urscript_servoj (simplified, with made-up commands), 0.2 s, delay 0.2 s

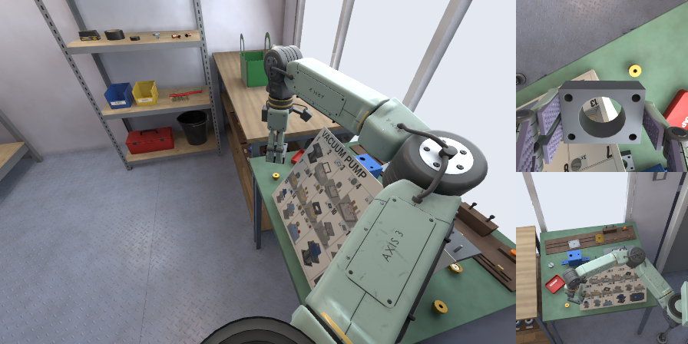R joints 51 107 -82 86 -74 98 140, 774 -58 195, 1 0 -100, 98 -22 1, 74. Torso joints 608. Base. Head 0 42. Camera 240 0 585, 74 0 -67, 0 -100 0
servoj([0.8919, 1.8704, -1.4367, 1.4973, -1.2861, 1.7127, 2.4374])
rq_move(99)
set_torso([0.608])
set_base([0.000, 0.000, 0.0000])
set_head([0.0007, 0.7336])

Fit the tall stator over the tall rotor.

servoj([1.0558, 1.9373, -1.2407, 1.6879, -1.1533, 1.8293, 2.2110])
rq_move(119)
set_base([0.000, 0.000, -0.0003])
